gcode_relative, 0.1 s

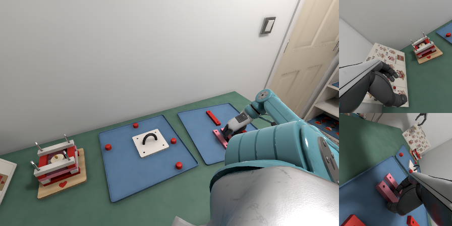R 157 -676 20, 16 -14 -98, 66 75 0, 11, tips 15 29 124, 15 66 125, 6 44 74. L 483 69 225, 0 0 -100, -99 16 0, 50, tips 15 -14 124, 21 -79 125, 4 -79 125. Base. Head -59 37. Camera 119 -74 560, 41 -68 -60, -86 -52 0

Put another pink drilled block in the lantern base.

T1 G91 G1 X0.0 Y0.0 Z0.0 A0.0 B0.0 C0.0 S7.2
T1 M100 (thumb) 0.0 -1.0 0.1
T1 M100 (index) 0.0 1.0 0.1
T2 G91 G1 X0.0 Y0.0 Z0.0 A0.0 B0.0 C0.0 S50.0
